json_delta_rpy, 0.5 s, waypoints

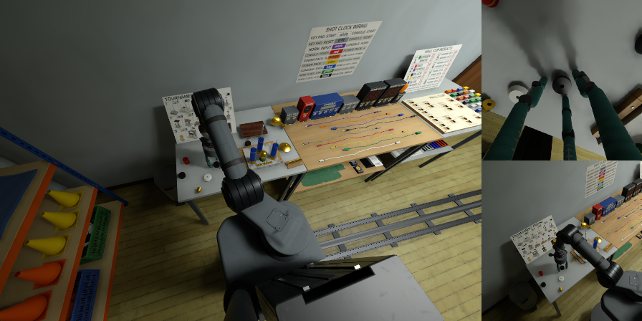R 564 136 779, 0 0 -100, 95 -30 0, 62. Base. Head -17 56. Camera 8 148 1614, 53 -16 -83, -29 -96 0

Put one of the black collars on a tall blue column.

{"arm": {"position": {"x": 0.1, "y": -0.2, "z": -1.0}, "grip": 0.28}}
